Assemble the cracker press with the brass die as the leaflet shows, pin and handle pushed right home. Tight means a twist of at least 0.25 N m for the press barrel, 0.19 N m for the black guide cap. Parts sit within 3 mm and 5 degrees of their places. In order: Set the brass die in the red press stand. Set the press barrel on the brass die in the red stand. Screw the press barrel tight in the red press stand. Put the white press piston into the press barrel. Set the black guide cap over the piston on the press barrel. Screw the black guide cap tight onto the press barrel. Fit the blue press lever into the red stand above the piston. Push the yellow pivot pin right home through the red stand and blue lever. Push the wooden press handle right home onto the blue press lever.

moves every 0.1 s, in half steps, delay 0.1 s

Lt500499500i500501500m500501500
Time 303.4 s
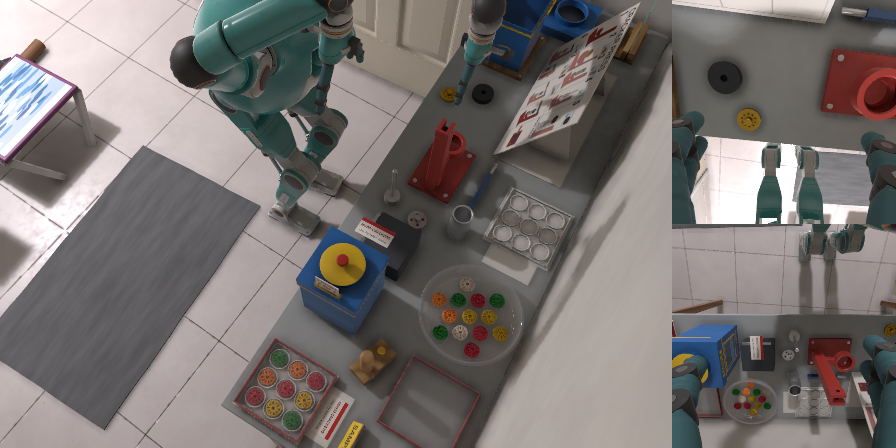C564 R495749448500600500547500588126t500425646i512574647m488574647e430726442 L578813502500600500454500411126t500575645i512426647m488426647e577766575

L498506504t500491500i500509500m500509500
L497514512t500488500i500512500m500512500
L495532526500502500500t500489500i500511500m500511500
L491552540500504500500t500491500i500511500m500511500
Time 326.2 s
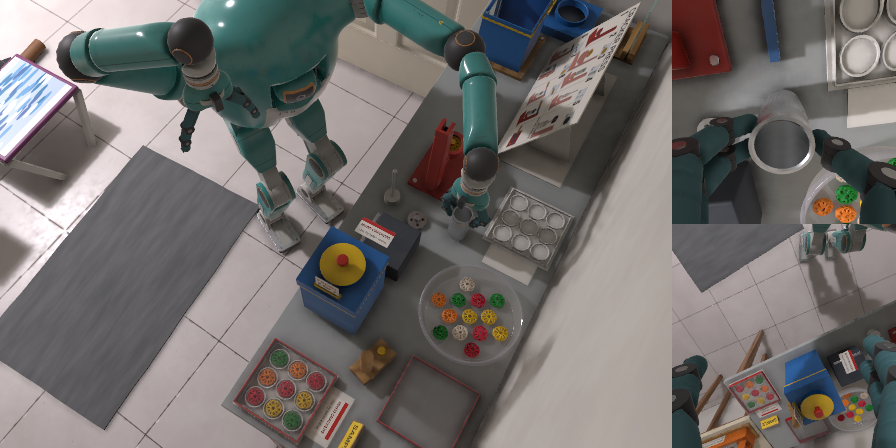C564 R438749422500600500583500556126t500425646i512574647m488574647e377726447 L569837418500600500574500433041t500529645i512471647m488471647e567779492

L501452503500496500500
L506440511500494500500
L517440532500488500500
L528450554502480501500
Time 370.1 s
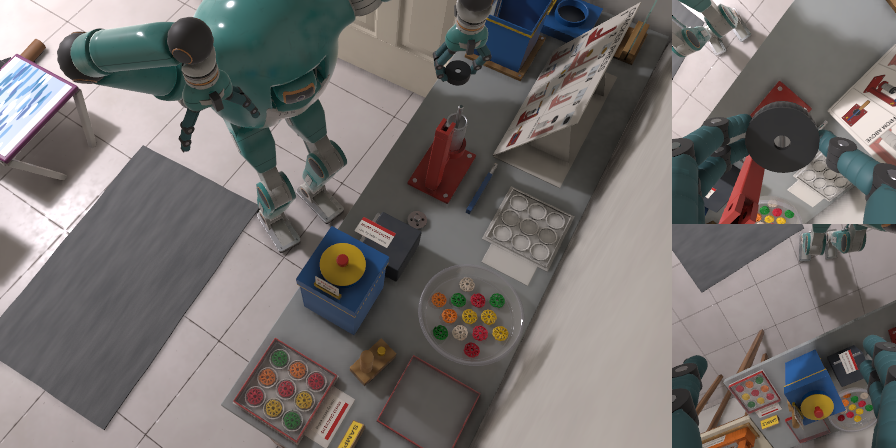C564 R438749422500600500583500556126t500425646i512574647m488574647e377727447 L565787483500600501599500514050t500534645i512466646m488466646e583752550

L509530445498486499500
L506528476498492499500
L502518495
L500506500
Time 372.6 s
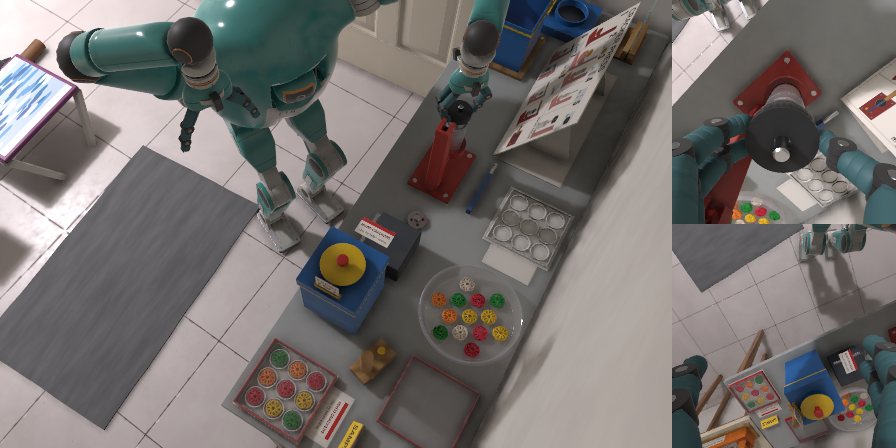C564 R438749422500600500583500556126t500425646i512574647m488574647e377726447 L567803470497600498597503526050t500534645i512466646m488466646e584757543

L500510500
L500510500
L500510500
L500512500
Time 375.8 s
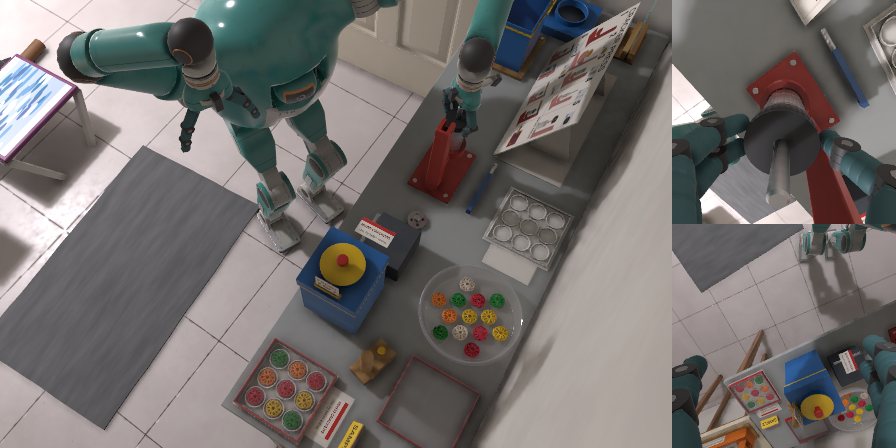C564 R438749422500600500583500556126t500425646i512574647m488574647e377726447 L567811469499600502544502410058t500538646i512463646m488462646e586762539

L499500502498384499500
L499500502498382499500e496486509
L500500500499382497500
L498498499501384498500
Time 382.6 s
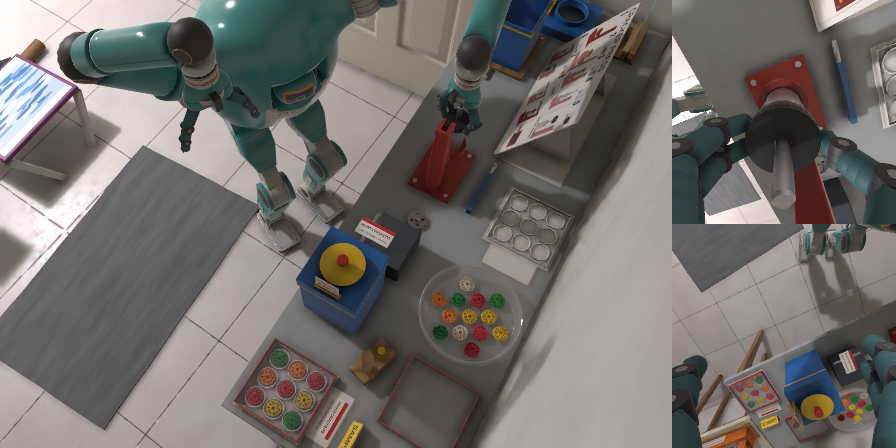C564 R438749422500600500583500556126t500425646i512574647m488574647e377727447 L567812469501600500548499412051t500534645i512466647m488467646e586762540

L499500502500608500500t500491498i500507499m500507499
L500500500500570500500t500497500i500502500m500502500
L500500500500520500500t500501500i500499500m500499500
L500500500500468500500t500502500i500498500m500498500
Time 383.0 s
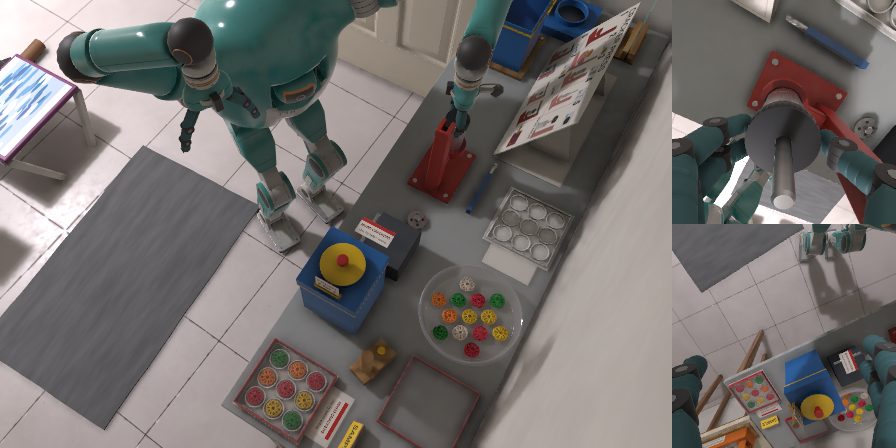C564 R438749422500600500583500556126t500425646i512574647m488574647e377726447 L567812469501600499488500401052t500535646i512465647m488466647e586763540

L500500500500428500500t500503500i500497500m500497500e497488503
L502500501500402500500t500503500i500497500m500497500
L502498501500388500500
L500500500500384500500t500502500
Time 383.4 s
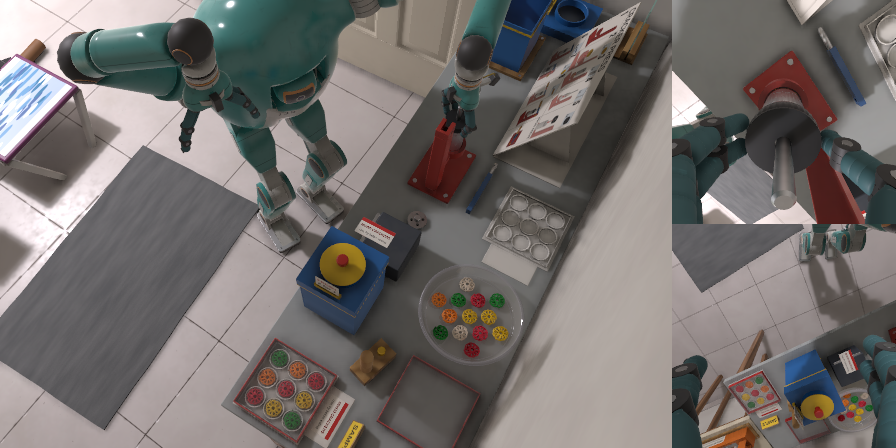C564 R438749422500600500583500556126t500425646i512574647m488574647e377727446 L567812469501600500544499410058t500538646i512463647m488463647e586762541

L500500500500382500500m500499500
L500500500500384500500e497488503
L500500500500384500500
L499500502500382500500
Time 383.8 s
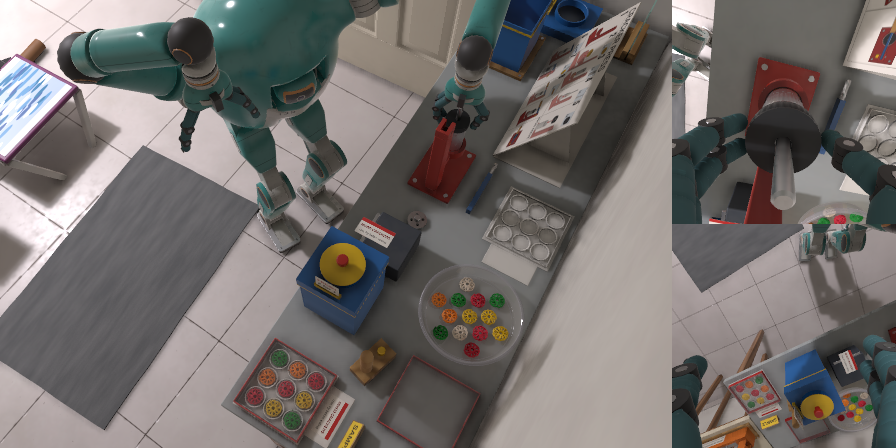C564 R438749422500600500583500556126t500425646i512574647m488574647e377727447 L567812469501600500597499476060t500540646i512462647m488462646e585760541

L499500502500390500500t500496500i500504500m500504500
L502500501500432500500t500495500i500505500m500505500
L500500500500484500500t500495500i500505500
L500500500500534500500t500495500i500505500m500505500
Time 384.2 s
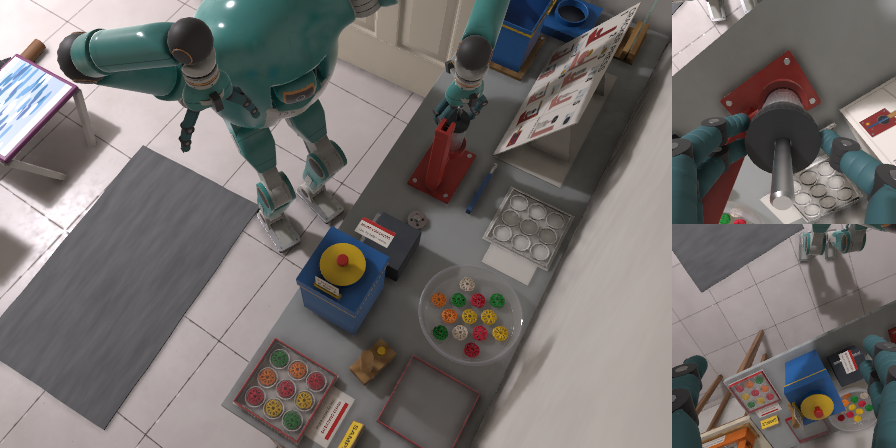C564 R438749422500600500583500556126t500425646i512574647m488574647e377727447 L567812470501600500593499537055t500537646i512465647m488465647e585759541

L500500500500572500500t500498500i500502500m500502500e500500500
L500500500500598500500t500493499i500504499m500504499
L500500500500610500500t500489498i500508499m500508499
L500500500500616500500t500488497i500508498
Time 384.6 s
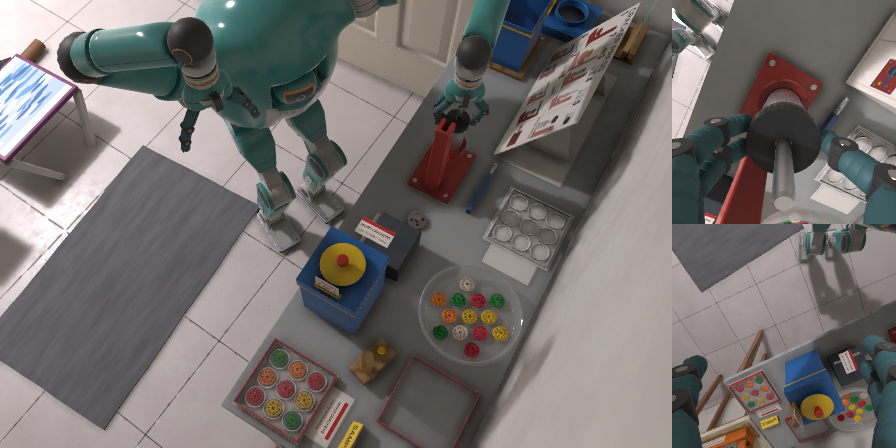C564 R438749422500600500583500556126t500425646i512574647m488574647e377727447 L567812470501600500600499492053t500536646i512466647m488466647e585760541

L498500499500616500500t500487497i500509498m500509498e502504501
L498500499500616500500
L498500499501618498500
L498500499501618498500m500509499
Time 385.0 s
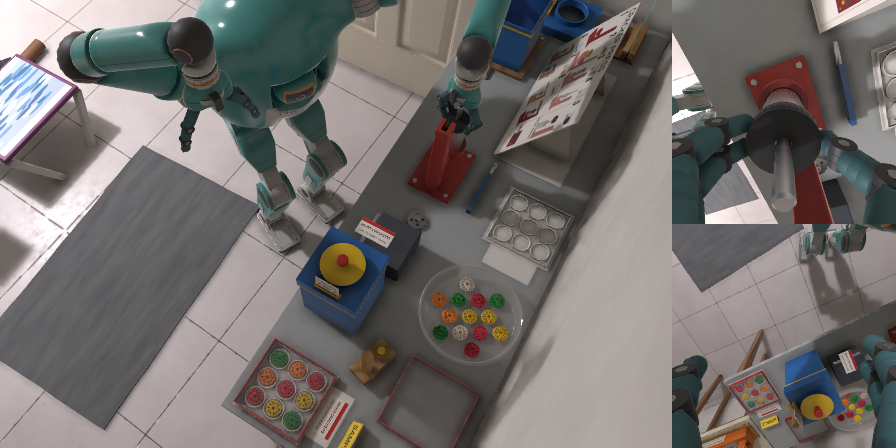C564 R438749422500600500583500556126t500425646i512574647m488574647e377726447 L567812469501600500549499413051t500535645i512467646m488467646e586761541

L498500499500610500500t500491498i500506499m500507499e501502503
L499500502500570500500t500497500i500502500m500502500
L499498502500520500500t500501500i500499500m500499500
L500500500500466500500t500502500i500498500m500498500
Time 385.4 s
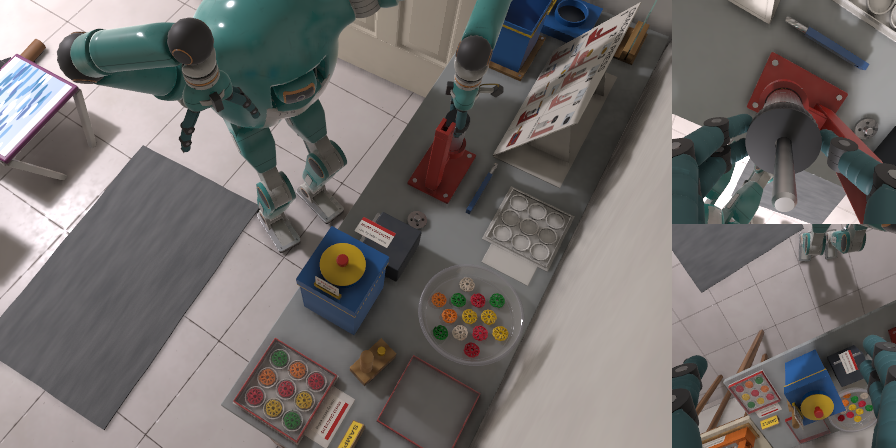C564 R438749422500600500583500556126t500425646i512574647m488574647e377726447 L567812469501600499487500401052t500536646i512466647m488466646e586763541

L500500500500426500500t500503500i500497500m500496500
L500500500500402500500t500503500i500497500
L500500500500388500500i500497500
L500500500498384499500e497488503
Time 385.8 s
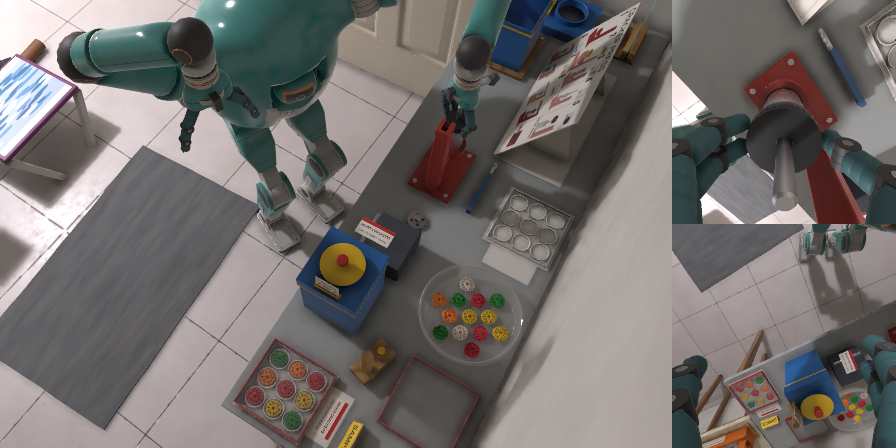C564 R438749422500600500583500556126t500425646i512574647m488574647e377726447 L567812470501600500544499410059t500539646i512463647m488463646e586762540

L500500500498382499500
L500498500499382502500
L502500501499382502500
L502500501500382500500e497490503
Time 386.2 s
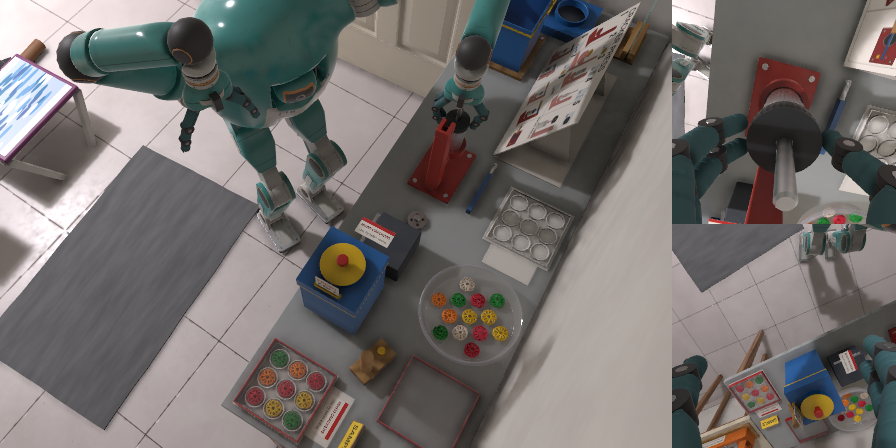C564 R438749422500600500583500556126t500425646i512574647m488574647e377726447 L567812469501600500594499466060t500540646i512462647m488462646e585760541

L500500500500392500500t500496500i500504500m500504500
L500500500500434500500t500495500i500505500m500505500
L500500500500484500500t500495500
L500500500500534500500t500495500i500505500m500505500
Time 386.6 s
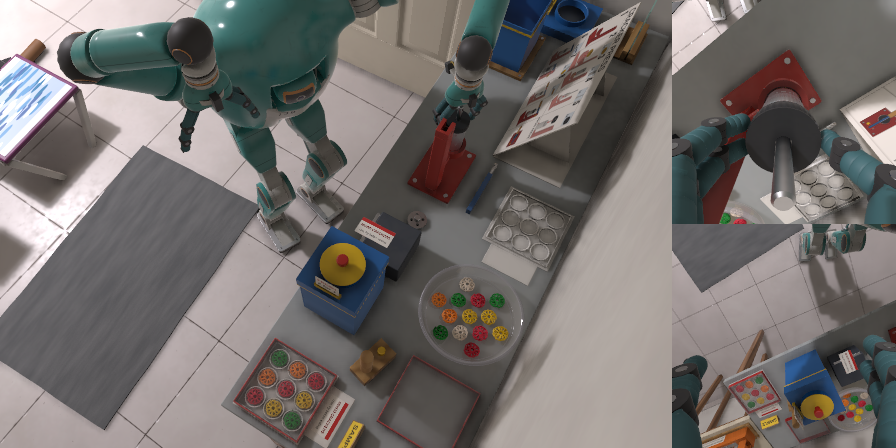C564 R437749422500600500583500556126t500425646i512574647m488574647e377727447 L567812470501600500593499537054t500537646i512465647m488465646e585759541

L500500500500572500500t500498500i500502500m500501500
L500500500500598500500t500493498i500505499m500504499e502504501
L500500500500612500500t500489498i500508499m500508499
L500502500500614500500t500488497i500509498
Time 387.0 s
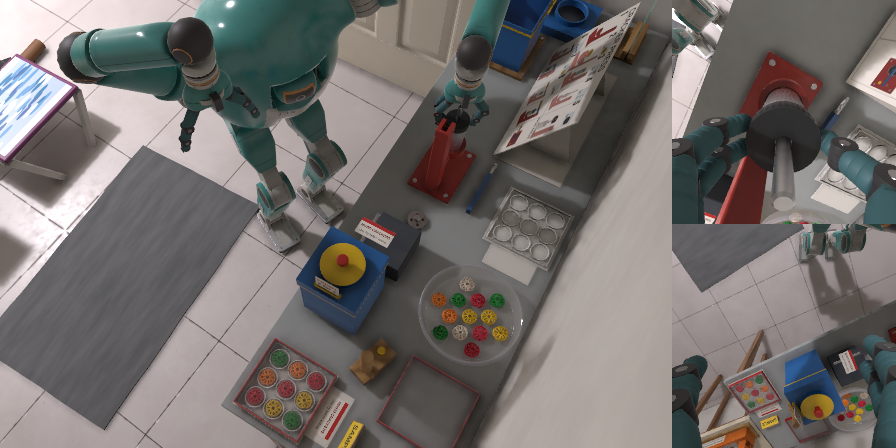C564 R438749422500600500583500556126t500425646i512574647m488574647e377727447 L567812469501600500600499491053t500536646i512465647m488466647e585760541

L500500500501616498500t500488498i500509499m500509499
L500500500501618498500e501504498
L499500502500618500500
L499500502500616500500
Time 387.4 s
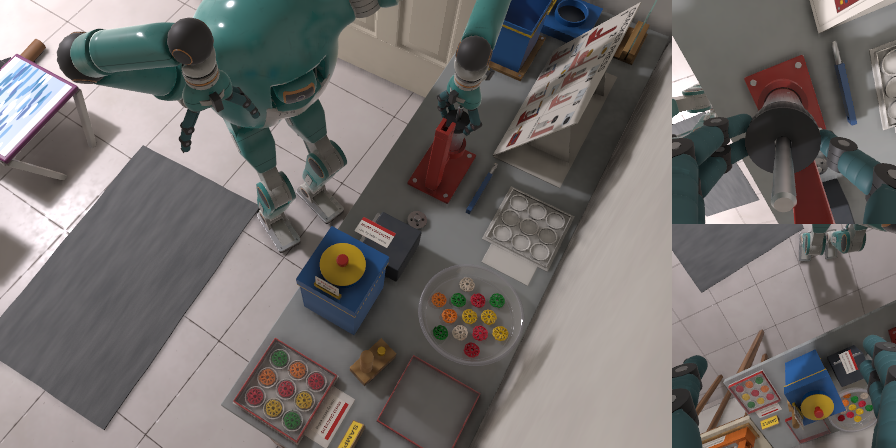C564 R438749422500600500583500556126t500425646i512574647m488574647e377726447 L567812469501600499548499413051t500535645i512466647m488466647e586762541

L500500500500610500500t500491499i500507499m500507499
L500500500500570500500t500497500i500502500m500502500
L500500500500518500500t500501500i500499500m500499500e499496502
L500500500500458500500t500502500i500497500m500497500
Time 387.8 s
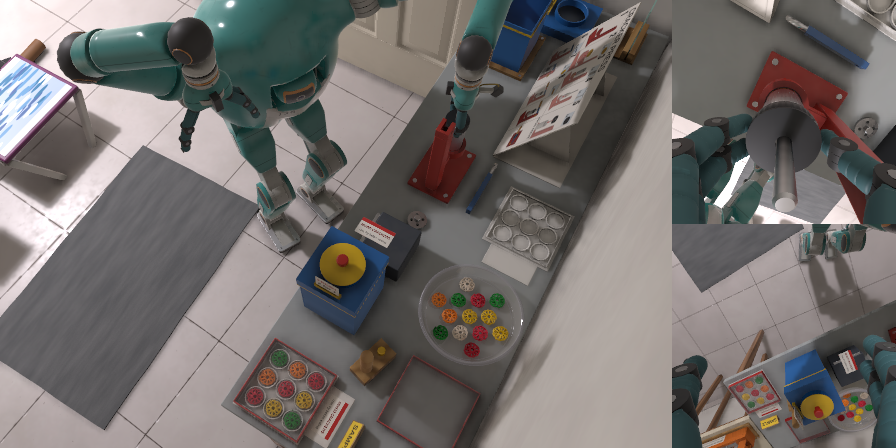C564 R438749422500600500583500556126t500425646i512574647m488574647e377726447 L567812469501600499488499401052t500536646i512466647m488466647e586764540

L500500500500410500500t500503500i500496500m500496500
L500500500500388500500i500496500m500496500
L500500500500382500500t500502500e496486500
L500500500500384500500
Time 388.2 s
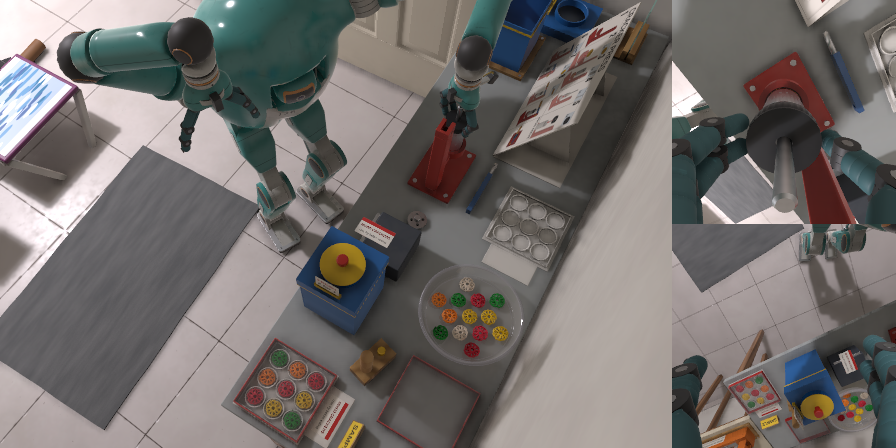C564 R438749422500600500583500556126t500425646i512574647m488574647e377726447 L567812469501600500551499414059t500539646i512462647m488463647e586762541

L500500500500382500500
L502500501500382500500
L502500501500392500500t500496500i500504500m500504500
L500500500500434500500t500495500i500505500m500505500
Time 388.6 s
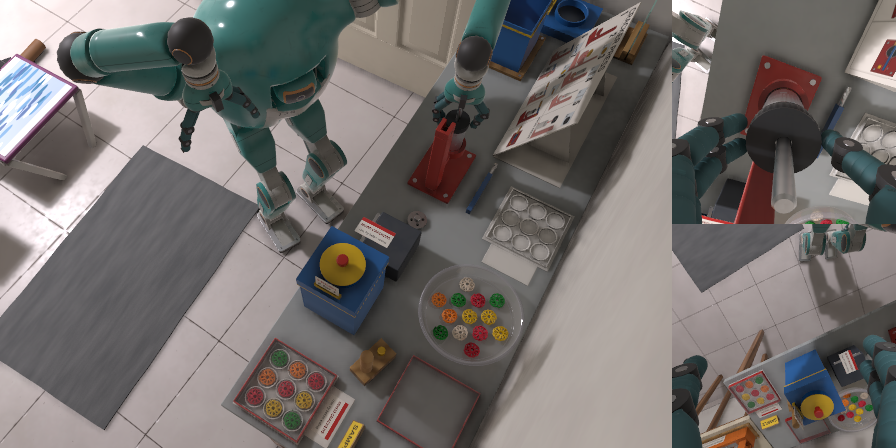C564 R438749422500600500583500556126t500425646i512574647m488574647e377726447 L567812470501600500599499484061t500540646i512462647m488462647e585760541

L500500500500482500500t500495500m500505500
L500500500500534500500t500495500i500505500m500505500e499496502
L500500500500574500500t500499500i500501500m500501500
L500500500500600500500t500495499i500504499m500504499
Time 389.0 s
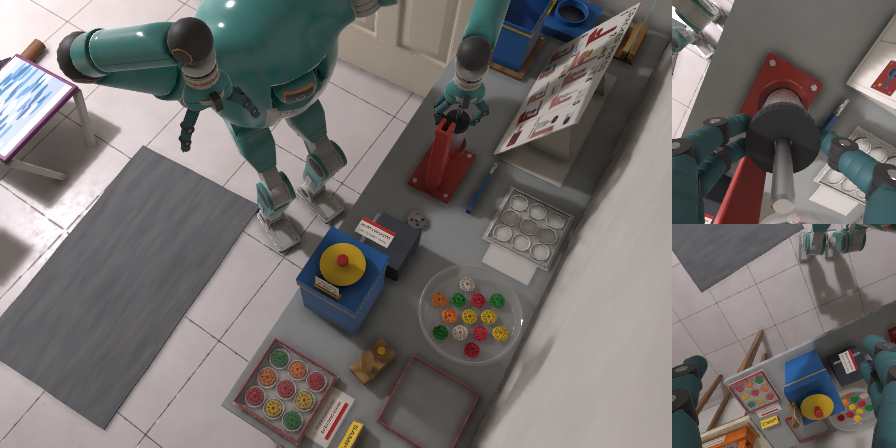C564 R438749422500600500583500556126t500425646i512574647m488574647e377726447 L567812470501600500599499485053t500536646i512465647m488465647e585760541

L500502500500612500500t500490498i500507499m500507499
L498500499500618500500t500487497i500509498m500509498e501504498
L498500499500616500500
L498500499500612500500i500509498m500509498
